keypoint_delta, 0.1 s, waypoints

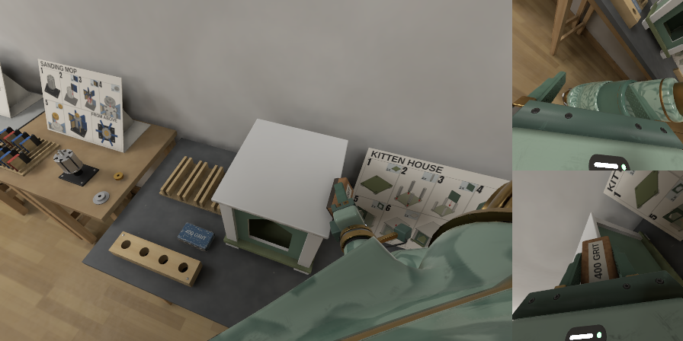R 214 514 337, 9 28 96, 53 80 -28, 52. L -352 731 -168, 23 62 75, 91 -40 5, 110. Base. Head -30 51. Camera 1618, 0 78 63, 100 0 0

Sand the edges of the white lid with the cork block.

R517500551505509497495492503 L499500501501500499501499500 B500500501 E504500
